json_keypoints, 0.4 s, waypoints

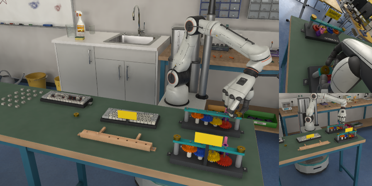R 477 356 942, -1 -1 -100, 82 -57 -1, 19, tips 24 38 155, 24 94 157, 9 63 100, -14 57 87, -30 55 79. Base. Camera 1560 249 1513, -86 -30 -41, -32 95 0
{"arm": {"points": [478.5, 356.9, 1061.6, 460.8, 367.3, 941.8, 492.8, 345.1, 941.4], "thumb": [23.9, 38.2, 154.8], "index": [24.0, 94.0, 156.8], "middle": [9.0, 62.9, 100.3], "ring": [-13.9, 57.4, 87.1], "little": [-30.1, 55.1, 79.2]}, "base": [0.0, 0.0, 0.000]}

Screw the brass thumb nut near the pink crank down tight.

{"arm": {"points": [478.5, 356.3, 1062.9, 460.2, 354.3, 942.9, 496.7, 358.0, 942.9], "thumb": [24.0, 39.5, 154.8], "index": [24.0, 93.1, 156.8], "middle": [9.0, 62.4, 104.9], "ring": [-13.9, 57.2, 92.2], "little": [-29.8, 55.3, 83.5]}, "base": [-0.1, -0.2, 0.000]}
